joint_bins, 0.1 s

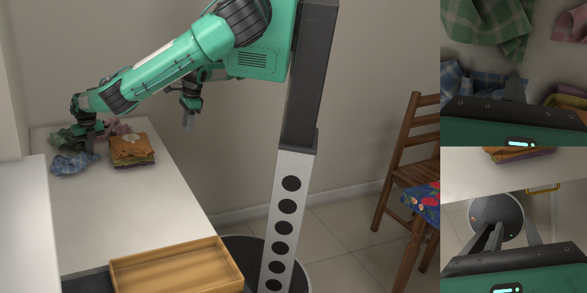R joints 15 29 -68 126 22 -99 38, 295 -67 914, 8 6 -100, 59 -81 0, 40. L joints 53 6 -84 47 61 -67 3, 641 49 794, -1 0 -100, -67 -74 1, 0. Torso joints 838. Base. Camera -108 1314 1633, 17 -86 -49, -97 -23 7

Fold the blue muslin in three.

128 128 128 128 128 128 128 92 129 129 128 131 128 127 126 0 128 128 128 128
